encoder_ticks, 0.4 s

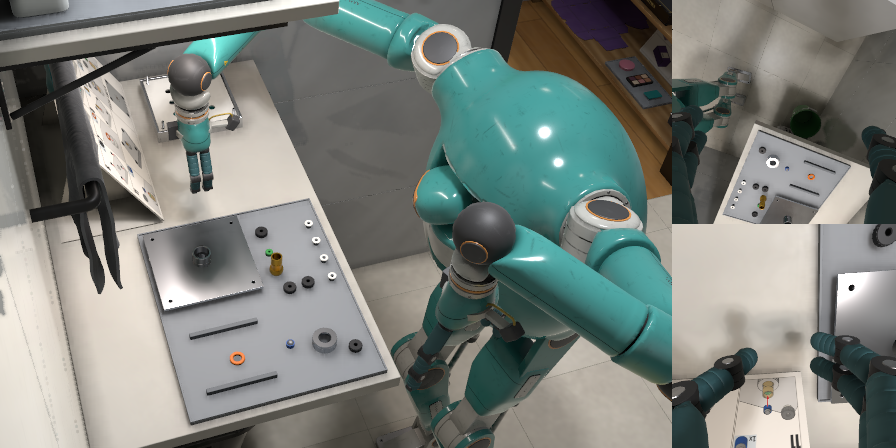R joints 77 79 -60 99 -87 88 135, 477 -345 90, 0 1 -100, 12 99 1, 44, tips 0 -31 145, 12 30 147, -12 30 147. L joints 112 96 -64 115 -58 110 66, 339 320 319, -1 0 -100, 96 26 -1, 126, tips 0 75 145, 12 -74 147, -12 -74 147. Torso joints 468. Base. Camera 849 885 1350, -33 -59 -74, -90 42 6
2919,2943,1360,3170,1060,3052,3579,44,0,-31,145,12,30,147,-12,30,147,3322,3136,1322,3352,1387,3295,2804,126,0,75,145,12,-74,147,-12,-74,147,468,0,0,2048

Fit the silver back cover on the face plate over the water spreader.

3000,2770,1324,3125,1017,3088,3704,44,0,-31,145,12,30,147,-12,30,147,3324,3137,1324,3352,1388,3296,2805,126,0,75,145,12,-74,147,-12,-74,147,467,0,0,2048
